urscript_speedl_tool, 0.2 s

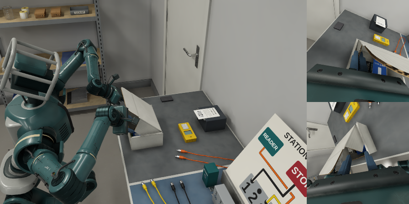R -98 773 937, 36 73 57, 2 61 -79, 40. L -111 805 1168, 79 56 23, 33 -8 -94, 2. Base. Camera 1796, 0 57 82, 100 0 0

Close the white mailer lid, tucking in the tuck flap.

speedl(in_tool([0.016, 0.021, -0.035, 0.35, -0.46, 0.43]), a=5) # right
rq_move(162) # right
speedl(in_tool([0.000, 0.000, 0.000, 0.00, 0.00, 0.00]), a=5) # left
rq_move(254) # left
set_base([0.000, 0.000, 0.00])
